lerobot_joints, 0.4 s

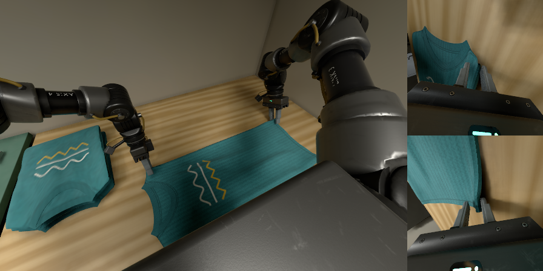R joints -66 144 6 74 -55 50 22, 434 -575 827, -46 -1 -89, 89 3 -46, 26. L joints 103 2 -122 89 -60 42 -92, 429 54 826, -48 -1 -88, 88 2 -48, 25. Torso joints 642. Base. Head -25 51. Camera 120 -32 1332, 57 -27 -77, -42 -91 0
{"right_j1.pos": -65.8, "right_j2.pos": 143.7, "right_j3.pos": 6.1, "right_j4.pos": 73.8, "right_j5.pos": -55.2, "right_j6.pos": 49.5, "right_j7.pos": 21.5, "right_grip.pos": 24, "left_j1.pos": 102.7, "left_j2.pos": 2.3, "left_j3.pos": -121.8, "left_j4.pos": 89.1, "left_j5.pos": -60.3, "left_j6.pos": 41.7, "left_j7.pos": -92.3, "left_grip.pos": 23, "t1.pos": 641.7, "forward.pos": 0.0, "left.pos": 0.0, "turn_left.pos": 0.0, "pan.pos": -24.9, "tilt.pos": 50.7}

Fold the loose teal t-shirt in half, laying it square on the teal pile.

{"right_j1.pos": -62.4, "right_j2.pos": 142.4, "right_j3.pos": 6.8, "right_j4.pos": 76.0, "right_j5.pos": -55.1, "right_j6.pos": 47.2, "right_j7.pos": 22.4, "right_grip.pos": 24, "left_j1.pos": 104.4, "left_j2.pos": 3.0, "left_j3.pos": -120.8, "left_j4.pos": 90.6, "left_j5.pos": -60.5, "left_j6.pos": 40.5, "left_j7.pos": -91.4, "left_grip.pos": 23, "t1.pos": 641.8, "forward.pos": -0.1, "left.pos": 0.0, "turn_left.pos": 0.0, "pan.pos": -24.9, "tilt.pos": 50.7}
